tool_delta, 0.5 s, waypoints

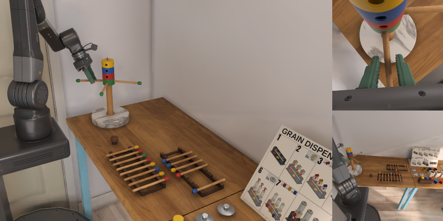R -344 584 1519, 40 91 -2, -5 0 -100, 26. Camera 800, 1 44 90, 100 -2 0

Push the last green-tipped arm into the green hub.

R506515468497499507500
